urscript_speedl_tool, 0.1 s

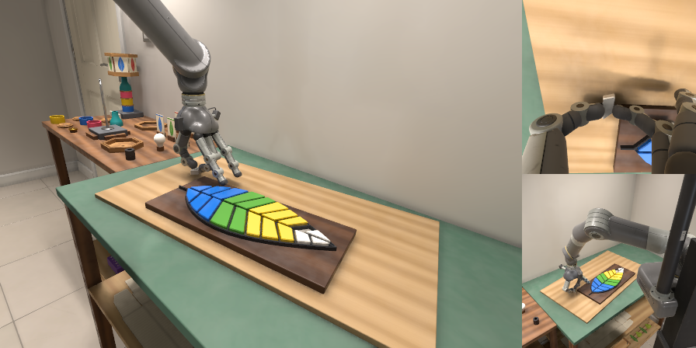R -158 299 712, 4 100 -2, 86 -4 -52, 11, tips 0 -19 159, 30 112 167, 0 15 160, -30 111 168. Base. Camera 339, 2 39 92, 100 -6 0

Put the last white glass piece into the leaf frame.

speedl(in_tool([-0.010, 0.056, -0.093, 0.00, 0.00, 0.10]), a=5)
rq_move(255)
set_thumb([0.000, 0.000, 0.000])
set_index([0.000, -0.021, 0.016])
set_middle([0.000, 0.000, 0.000])
set_ring([0.000, -0.009, 0.005])
set_base([0.000, 0.000, 0.00])
